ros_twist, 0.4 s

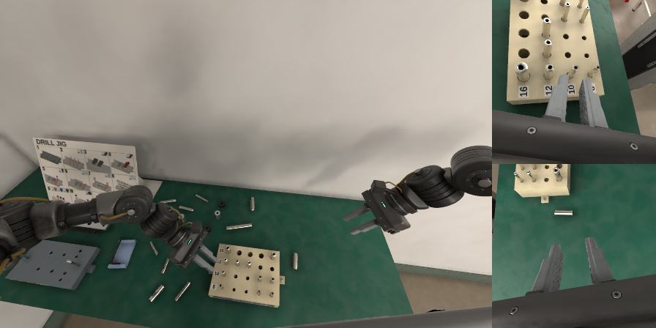R 350 -330 210, 0 57 -82, 100 0 0, 30. L 308 84 100, -40 -62 -67, -88 46 10, 16. Base. Camera 130 -7 726, 68 -5 -73, -8 -100 0

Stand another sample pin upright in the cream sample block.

right_twist: {linear: {x: 0.000, y: 0.000, z: 0.000}, angular: {x: 0.00, y: 0.00, z: 0.00}}
right_gripper: {position: 0.030}
left_twist: {linear: {x: 0.070, y: 0.133, z: 0.008}, angular: {x: 0.91, y: 0.89, z: 1.15}}
left_gripper: {position: 0.025}
cmd_vel: {linear: {x: 0.000, y: 0.000}, angular: {z: 0.000}}
